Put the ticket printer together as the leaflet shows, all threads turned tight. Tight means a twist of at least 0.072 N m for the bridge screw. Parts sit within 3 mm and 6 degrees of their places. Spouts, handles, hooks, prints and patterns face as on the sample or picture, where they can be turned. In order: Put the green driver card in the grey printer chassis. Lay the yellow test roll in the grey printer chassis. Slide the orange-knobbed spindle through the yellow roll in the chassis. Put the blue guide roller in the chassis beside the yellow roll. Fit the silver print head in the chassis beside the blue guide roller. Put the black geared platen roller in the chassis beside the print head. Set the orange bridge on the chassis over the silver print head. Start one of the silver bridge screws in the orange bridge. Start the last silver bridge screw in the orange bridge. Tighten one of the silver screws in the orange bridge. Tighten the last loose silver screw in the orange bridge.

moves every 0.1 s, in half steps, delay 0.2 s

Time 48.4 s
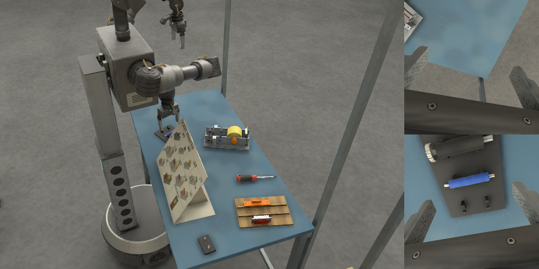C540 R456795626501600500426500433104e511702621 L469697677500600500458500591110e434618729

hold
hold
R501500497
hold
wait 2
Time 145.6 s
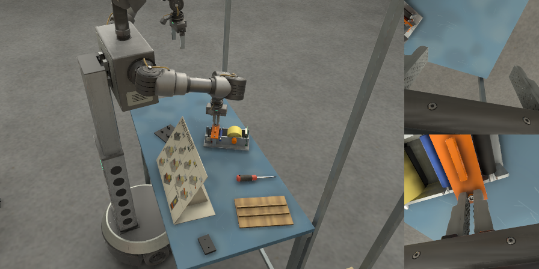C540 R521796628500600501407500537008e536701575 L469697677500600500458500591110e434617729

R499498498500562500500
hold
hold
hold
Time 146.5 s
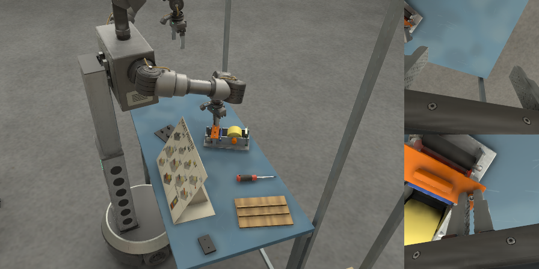C540 R521796628500600500441500581016e535704574 L469697677500600500458500591110e434617729

R500500500500462500500e503486505
R499498503500426500500
R499496503500394500500
R498498501500376500500
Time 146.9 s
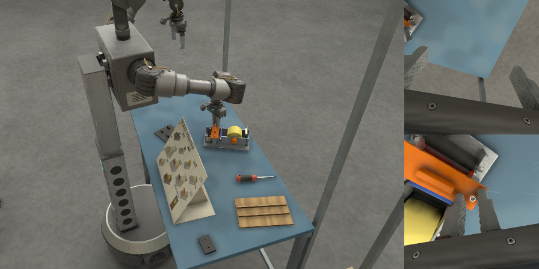C540 R521796627500600500430500572018e536702574 L469697676500600500458500591110e434618729

R499498498500370500500e504470509
R499500498501368502500
R500500500500366500500
R500500500500366500500e501470515
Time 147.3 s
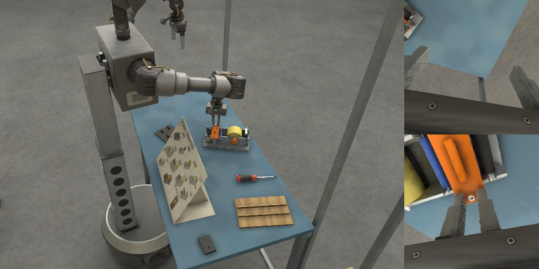C540 R520795627500600500400500500018e536697576 L469697677500600500458500591110e434618729

R501498502502366499500
R500500500500368500500
R500500500500366500500
R500500500500366500500e497470521
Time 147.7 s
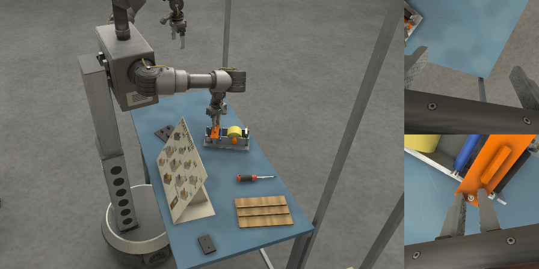C540 R521795628500600500437500423018e536692579 L469697677500600500458500591110e434618729

R502498499502366499500
R499500498500368500500e499484507
R497500499500366500500
R498500501500366500500e499502503
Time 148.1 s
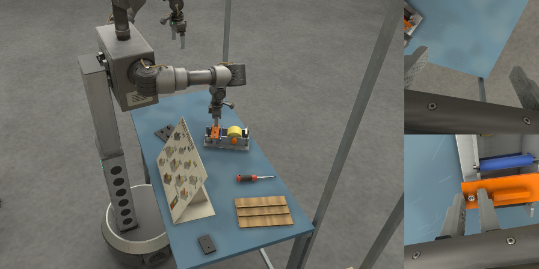C540 R521795627500600500519500402018e536687582 L469697677500600500458500591110e434618729

R500500500500366500500
R502500499500368500500e501506497
R500500500500368500500
R500500500501366502500e502508490
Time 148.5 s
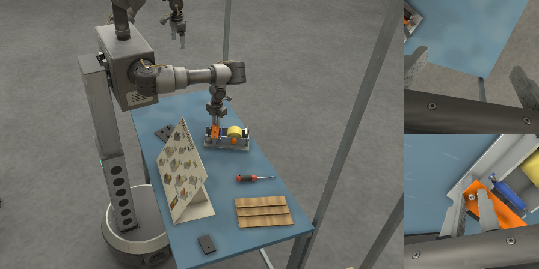C540 R521795627500600500588500452018e536687583 L469697677500600500458500591110e434618729

R500498500501366502500
R502500499502368499500e501504493
R500502500502366499500
R500502500500368500500e501504497
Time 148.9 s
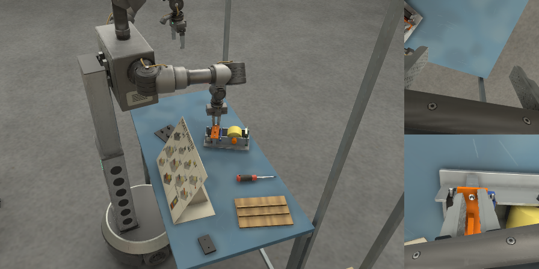C540 R521795627499600500593501537018e536687582 L469697677500600500458500591110e435617729

R500502500500378500500
R497502499500398500483
R500498500500434500500
R500500500500470500500
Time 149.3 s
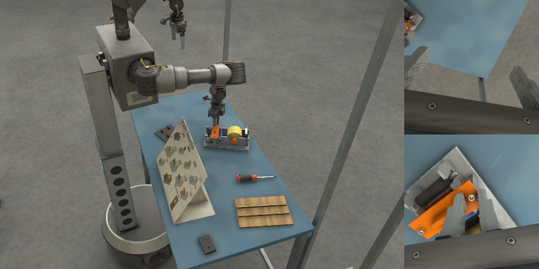C540 R521796627500600500535500594018e536687583 L469697677500600500458500591110e434618729

R499500498
R499500498500506500500
R499500498500538500500
R499500498500574500500
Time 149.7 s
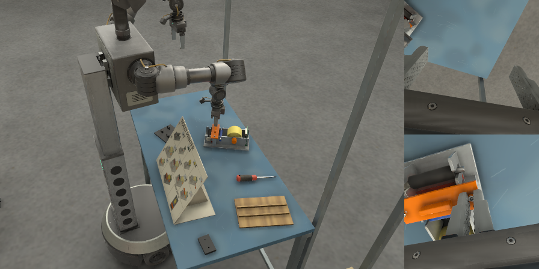C540 R521796628500600500515500599008e536686584 L469697677500600500458500591110e434618729

R499500498500606500500
R499500498500624500500
R499500498500632500500
R499500498500634500500
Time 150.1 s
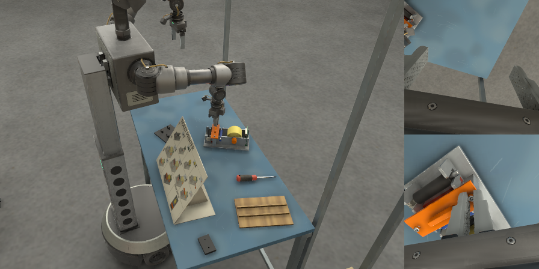C540 R521796628500600500561500579008e536690581 L469697677500600500458500591110e434618729

R499500498500632500500
R499500498501632502500
R499500498501634502500
R499500498501634502500
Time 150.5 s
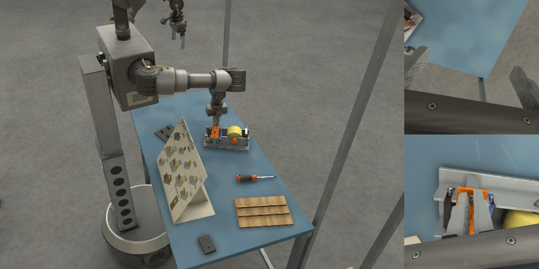C540 R521796628500600500600500504008e536696577 L469697677500600500458500591110e434618729

R499500498498634501500
R499500498498634501500e497518495
R499500498498634501500e500500500
R499500498498634501500
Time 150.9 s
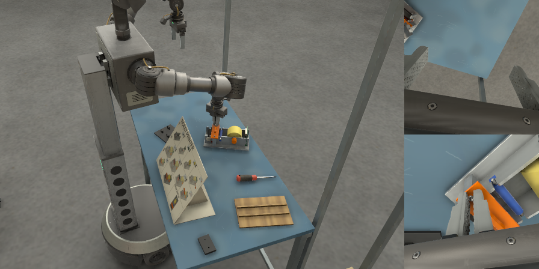C540 R521796628500600500566500425008e536701575 L469697677500600500458500591110e434618729

R499500498498634501500e501496502
R499500498500634500500e500500500
R499500498500634500500e501494502
R499500498500634500500e500498500
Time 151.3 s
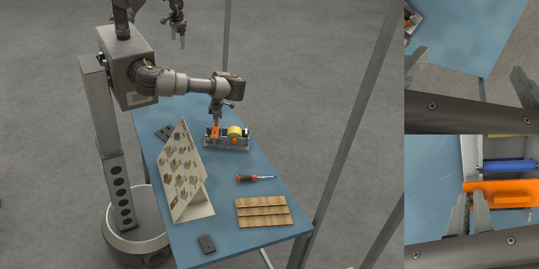C540 R521796628500600500485500401008e536701575 L469697677500600500458500591110e434618729

R499498498499634503500
R499498498499634503500e500500500
R499498498500634500500e500500500
R499498498500632500500e501490506
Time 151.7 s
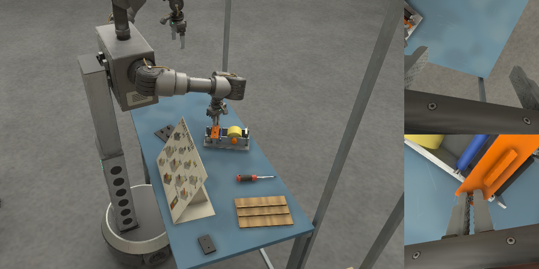C540 R521796628500600500414500449008e536702574 L469697677500600500458500591110e434618729

R499498498498634501500e500500500
R499498498498632501500
R499498498498622501500e497516495
R499498498500606500500
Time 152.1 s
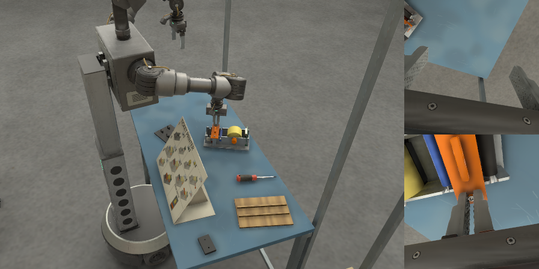C540 R521796628500600500406500533008e536702574 L469697677500600500458500591110e434618729

R499498498500566500500
R499498498500530500500
hold
hold
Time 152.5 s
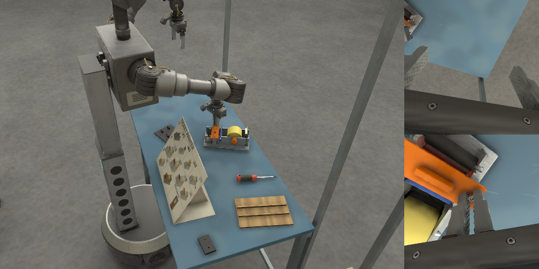C540 R521796628500600500441500580008e535704573 L469697677500600500458500591110e434617729

hold
R499498498500498500510
hold
hold
hold
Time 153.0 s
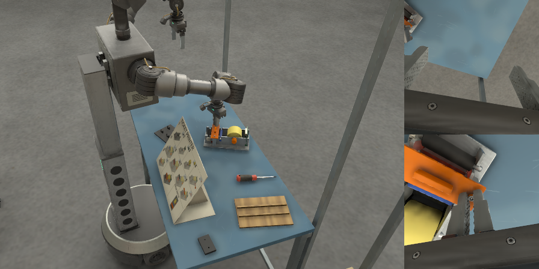C540 R521796628500600500441500581013e535704573 L469697677500600500458500591110e434617729

R500500500500482500500
R501498502500448500500
R499498503500414500500
R498496501500390500500e504474509
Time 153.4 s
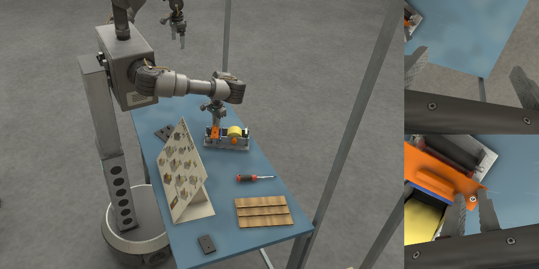C540 R521796627500600500431500573018e535704574 L469697676500600500458500591110e434618729

R499498498500380500500
R500498500500376500500
R500500500500376500500e502474513
R500500500500374500500
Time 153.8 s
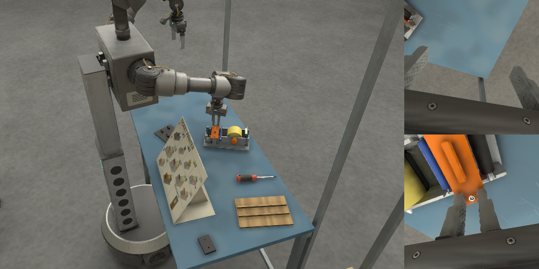C540 R521795627500600500400500506018e536699575 L469697677500600500458500591110e434618729

R500500500500374500500
R498500501500376500500e501472515
R500500500502376499500
R500500500502374499500
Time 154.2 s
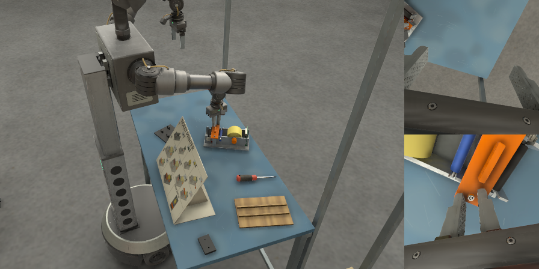C540 R521795627500600500428500431018e536695578 L469697677500600500458500591110e434618729

R499500498500374500500e499470516
R500500500500374500500
R500498500500374500500
R500500500500374500500e499488507
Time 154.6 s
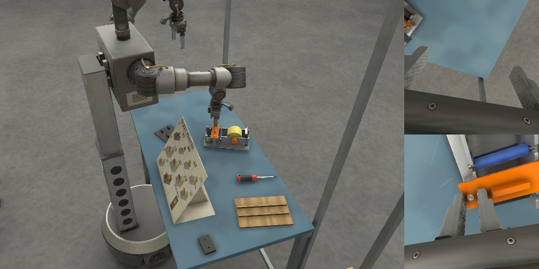C540 R521795627500600500502500400018e536689581 L469697676500600500458500591110e434618729

R500500500500374500500e500496500
R500500500500376500500e500508496
R500498500500376500500
R499502498500376500500e500500500
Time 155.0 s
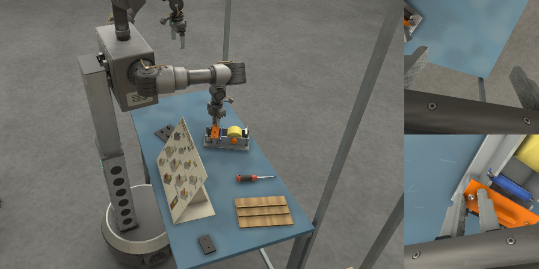C540 R521795628500600500575500434018e536688582 L469697677500600500458500591110e434617729

R500500500502374499500
R500500500500374500500e502502495
R500498500500374500500
R500502500500376500500e500504500
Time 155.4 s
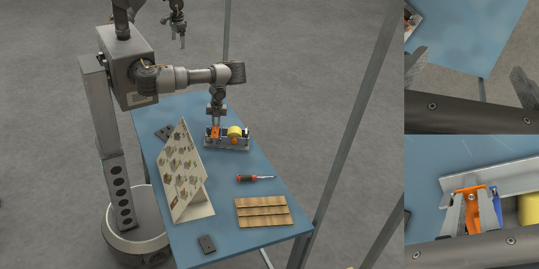C540 R521795627500600500599500510018e536687582 L469697677500600500458500591110e434618729

R500502500500382500500e501502497
R500502500500392500500
R500500500500420500483e500502500
R500500500500456500500
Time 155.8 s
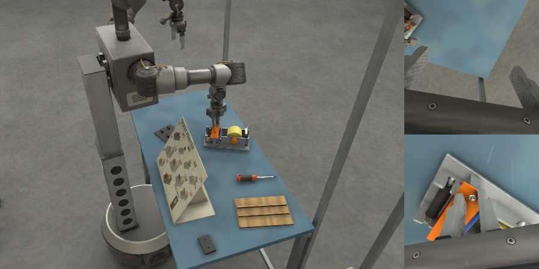C540 R521796627500600500564500577018e536687583 L469697677500600500458500591110e434618729

hold
hold
hold
hold
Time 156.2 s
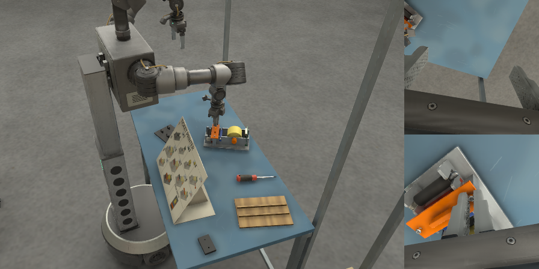C540 R521796628500600500548500588008e536688582 L469697677500600500458500591110e434618729

R499500498500518500500
R499500498500552500500
R499500498500586500500
R499500498500610500500
R499500498500620500500
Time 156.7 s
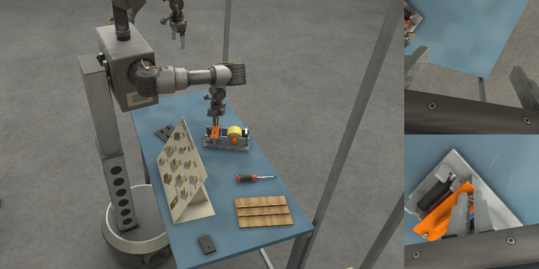C540 R521796628500600500571500571008e536690581 L469697677500600500458500591110e434618729

R499500498500624500500
R499500498501624502500
R499500498501626502500
R499500498500626500500
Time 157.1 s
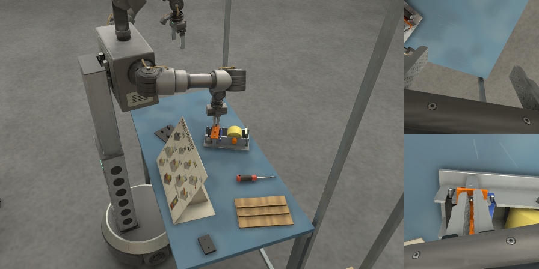C540 R521796628500600500600500499008e536695578 L469697677500600500458500591110e434618729

R499500498498626501500
R499500498498624501500e497520490
R499500498500626500500
R499500498500624500500e498506496
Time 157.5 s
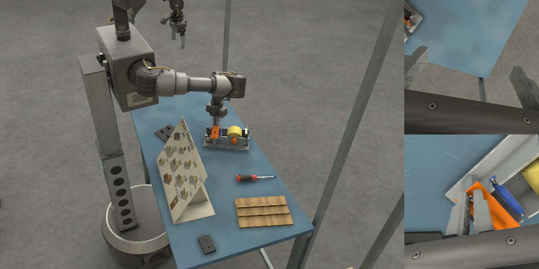C540 R521796628500600500566500425008e536700575 L469697677500600500458500591110e434618729

R499500498500624500500e500498500
R499500498500626500500e501494502
R499500498501626502500e500500500
R499500498501626502500
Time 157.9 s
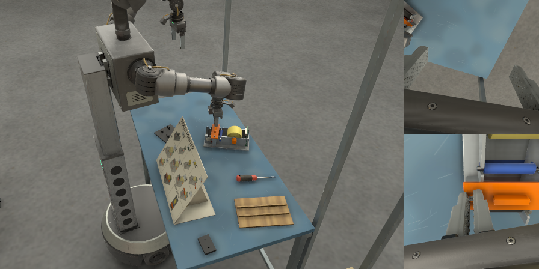C540 R521796628500600500491500400008e536701575 L469697677500600500458500591110e434618729

R499500498501626502500e500500500
R499500498498626501500e501496502
R499500498498626501500e500496504
R500500500500490500500e500500500
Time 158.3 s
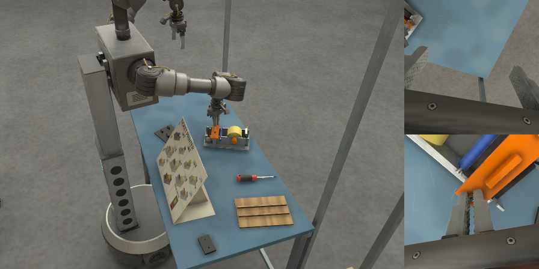C540 R521796628500600501421500439008e536701575 L469697677500600500458500591110e434618729

hold
hold
hold
hold
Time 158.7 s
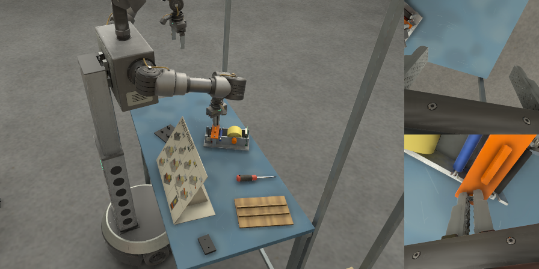C540 R521796628500600500423500436008e536701575 L469697677500600500458500591110e434618729

R500500500500516500500
R500500500500532500500
R500500500500544500500
R500500500500544500500
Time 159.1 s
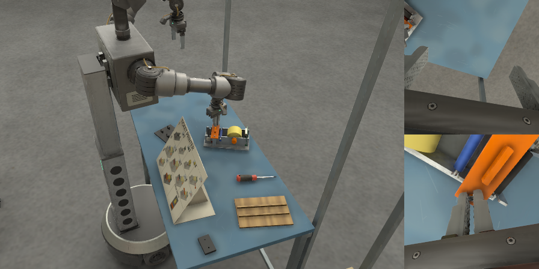C540 R521796628500600500418500443008e536702574 L469697677500600500458500591110e434618729

R500500500500486500500
hold
hold
hold
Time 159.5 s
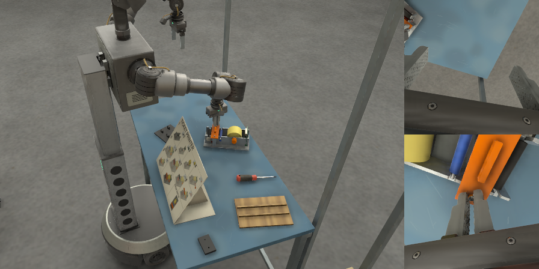C540 R521796627500600500417500445008e536702574 L469697677500600500458500591110e434618729

hold
R500500500500500500511
hold
hold
hold
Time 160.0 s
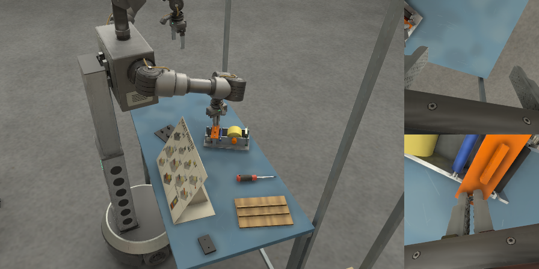C540 R521796628500600500417500444013e536702574 L469697677500600500458500591110e434618729

R499488498
R499466498500498500500e508460503
R500446496500488500500e511438504
R499438489500468500500e512432496
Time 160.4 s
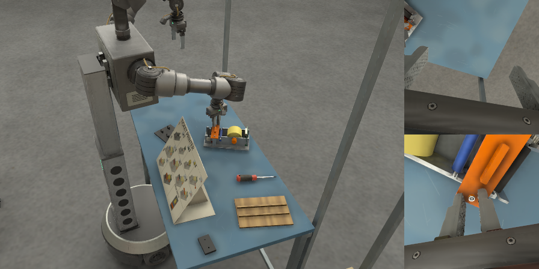C540 R521795627500600500417500444019e536700574 L469697677500600500458500591110e434618729

R497446481500442500500e510446484
R496466475500418500500e508458480
R496484473500400500500
R496496475500394500500
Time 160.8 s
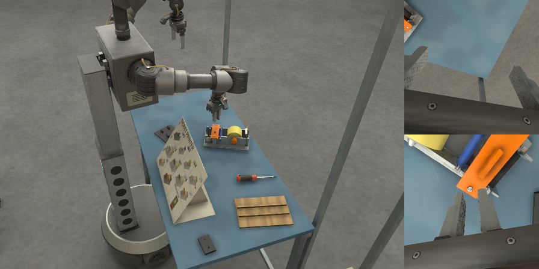C540 R521784625500600501434500425019e538689572 L469697677500600500458500591110e434617729

R498500479500392500500
R499502480500392500500
R497504481500390500500e502484495
R497506481500390500500e501484497
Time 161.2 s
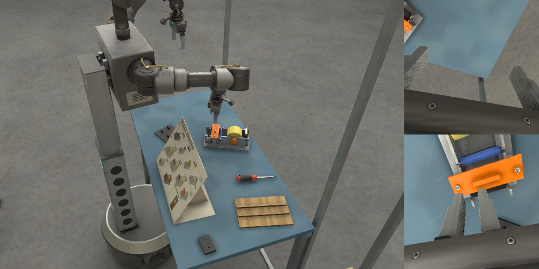C540 R520783620500600501498501400019e539686570 L469697676500600500458500591110e435617729

R497506481500392500500e501484497
R497504481502392499500
R496506479502392499500
R499504480500392500500
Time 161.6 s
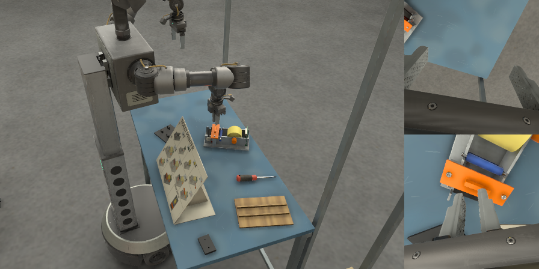C540 R519784617500600500564500423019e539683569 L469697677500600500458500591110e434618729

R497506481500390500500
R498506483500392500500e501488497
R497506481500392500500e501488497
R497506481500392500500e501488497
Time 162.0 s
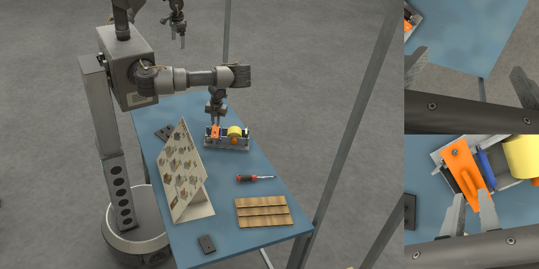C540 R519785613500600500599500484019e540681567 L469697676500600500458500591110e434618729

R497506481500390500500e504504485
R497508481502392499500e503512479 Le498502501
R498510479502392499500e504510480
R497510477500394500500e503500487
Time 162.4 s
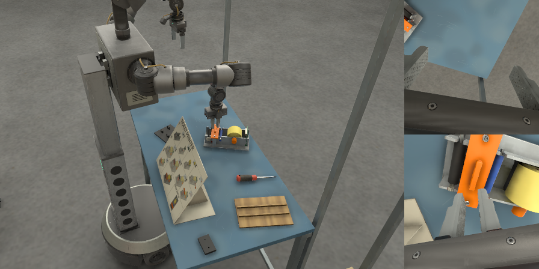C540 R519787610500600500585500553019e540681565 L469697677500600500458500591110e434618729

R497514477500402500500
R496520475500416500500
R497530477500440500500
R498534483500464500500
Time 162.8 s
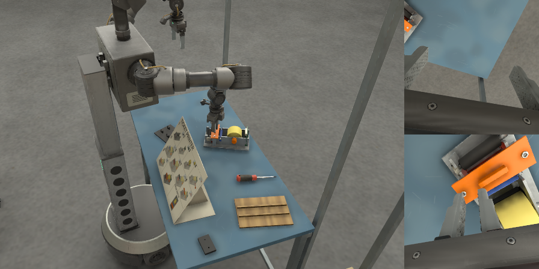C540 R518789605500600500533500594019e540682562 L469697677500600500458500591110e434618729

R501532493
R499518498500496500500
hold
hold
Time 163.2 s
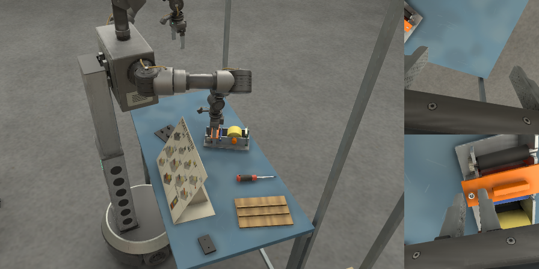C540 R518795603500600500512500599019e540686561 L469697676500600500458500591110e434618729

hold
hold
hold
hold
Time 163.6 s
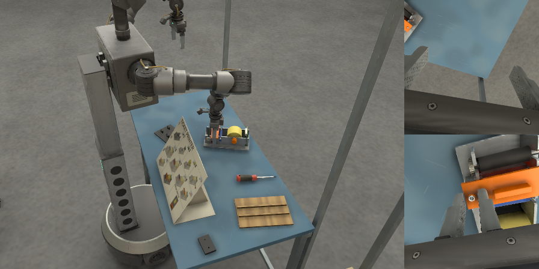C540 R518795603500600500512500599019e540686561 L469697677500600500458500591110e434618729

R500498500
hold
hold
hold
hold
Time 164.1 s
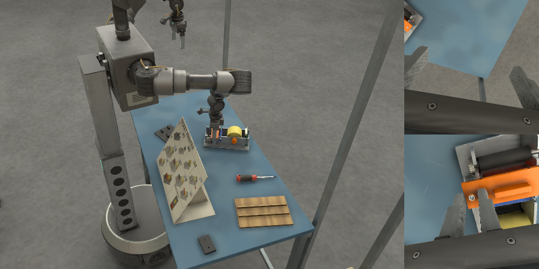C540 R518795603500600500512500599019e540686561 L469697677500600500458500591110e434618729

R500502500
R500506500
hold
R500506500
R500506500
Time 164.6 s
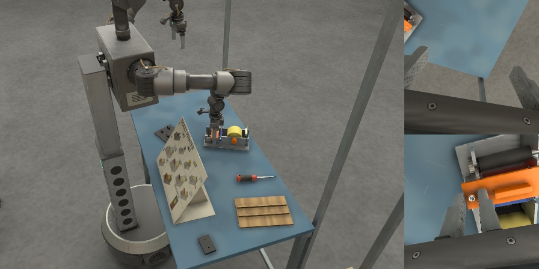C540 R518796603500600500512500599019e540686561 L469697677500600500458500591110e434618729

R500508500
R500500500
hold
hold
